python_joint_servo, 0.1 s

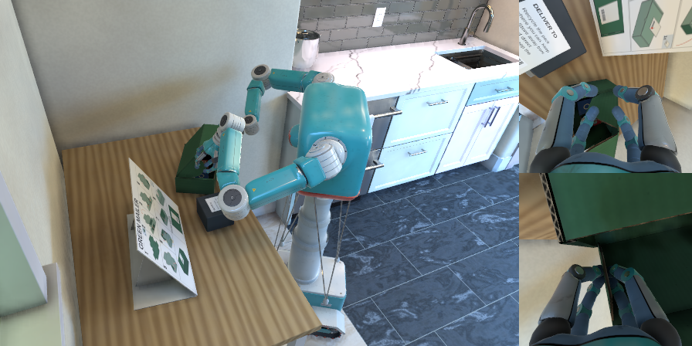R joints 76 42 -93 117 -3 -75 74, 536 -84 925, 92 22 -34, 15 58 80, 4, tips 0 -10 122, 6 0 122, 0 7 122, -9 0 122. L joints 59 41 -39 123 48 -114 -56, 472 187 989, 50 8 -86, 47 81 34, 34, tips 0 24 123, 24 0 123, 0 -24 123, -23 0 123. Torso joints 420. Base. Camera 161 1305 1870, 7 -78 -62, -99 -14 7
right.servo_j([1.318, 0.738, -1.628, 2.050, -0.054, -1.305, 1.290])
right.gripper.move(0.004)
right.move_thumb(0.000, -0.010, 0.122)
right.move_index(0.006, 0.000, 0.122)
right.move_middle(0.000, 0.007, 0.122)
right.move_ring(-0.009, 0.000, 0.122)
left.servo_j([1.034, 0.716, -0.684, 2.139, 0.846, -1.994, -0.984])
left.gripper.move(0.034)
left.move_thumb(0.000, 0.024, 0.123)
left.move_index(0.024, 0.000, 0.123)
left.move_middle(0.000, -0.024, 0.123)
left.move_ring(-0.023, 0.000, 0.123)
torso.move(0.420)
base.move(0.000, 0.000, 0.000)

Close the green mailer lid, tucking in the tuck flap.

right.servo_j([1.318, 0.739, -1.631, 2.048, -0.049, -1.296, 1.286])
right.gripper.move(0.000)
right.move_thumb(0.000, -0.001, 0.117)
right.move_index(-0.017, 0.004, 0.105)
right.move_middle(0.001, -0.014, 0.106)
right.move_ring(0.012, 0.004, 0.109)
left.servo_j([1.159, 0.776, -0.684, 1.984, 1.096, -1.963, -1.070])
left.move_thumb(0.000, 0.024, 0.122)
